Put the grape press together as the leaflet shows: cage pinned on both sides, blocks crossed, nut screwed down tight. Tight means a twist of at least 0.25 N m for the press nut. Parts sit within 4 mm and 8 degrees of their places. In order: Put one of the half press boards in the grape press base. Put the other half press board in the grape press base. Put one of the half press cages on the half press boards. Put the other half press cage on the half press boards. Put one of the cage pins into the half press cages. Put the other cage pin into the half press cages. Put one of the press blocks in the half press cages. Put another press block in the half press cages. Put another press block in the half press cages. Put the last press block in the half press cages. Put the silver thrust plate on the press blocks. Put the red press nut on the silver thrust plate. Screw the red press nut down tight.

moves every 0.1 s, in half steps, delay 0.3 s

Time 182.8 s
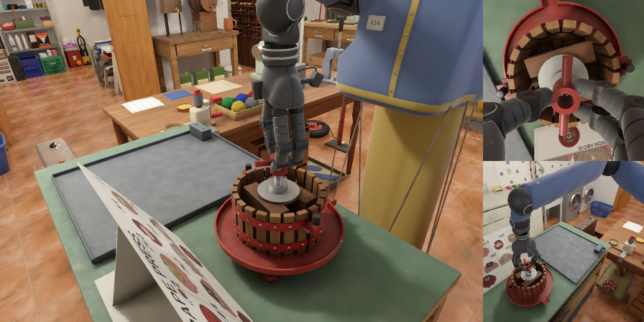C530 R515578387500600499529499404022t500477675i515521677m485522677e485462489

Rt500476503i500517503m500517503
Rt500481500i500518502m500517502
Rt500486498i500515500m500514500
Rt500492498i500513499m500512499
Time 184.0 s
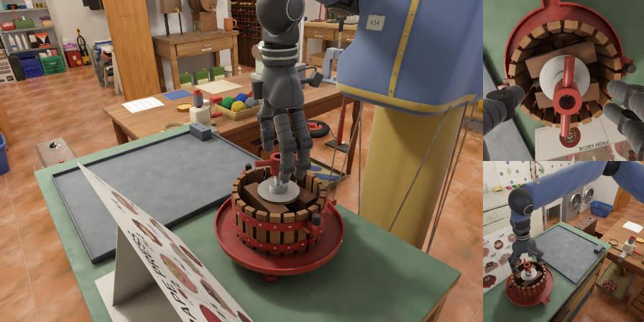C530 R515578388500600499529499404098t500442676i515562678m485562678e485462489

R530496484e527484476
R541498488
R548498488
R552500470
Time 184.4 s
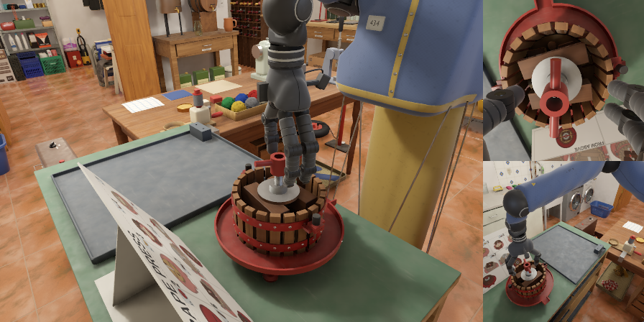C530 R517578384500600500528501404098t500442676i515562678m485562678e490457485

R550498450
R533500433e549512438
R509500425t500502501
R476500431t500504501
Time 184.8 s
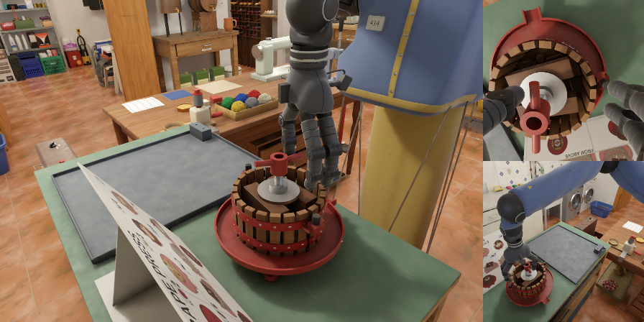C530 R526578379500600500528500404098t500441676i515562678m485562678e494457480

R450500450t500506501
R431498475t500506501
R426498503498500501500t500505500
R435498533t500502499e469498529
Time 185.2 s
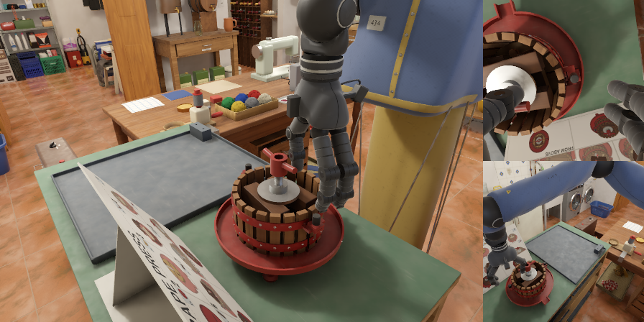C530 R525578365500600501528501404098t500442677i515562678m485562678e503460469

R452500556t500497498e459490546
R480498568t500491497
R504498575t500486497
R536498565t500485498
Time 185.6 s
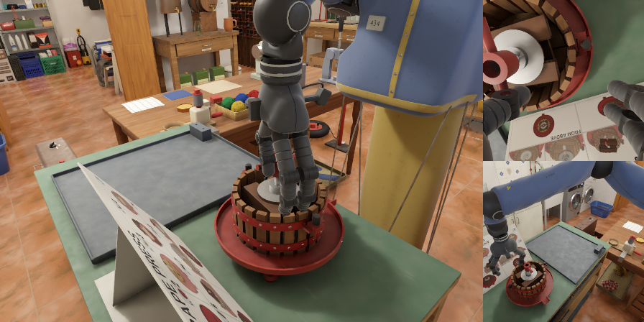C530 R511578367500600501528501404091t500449677i515562678m485562678e500461471

R557500550t500489501
R574502521t500498503e509500489
R579502494t500507505e525500470
R570500463t500513504
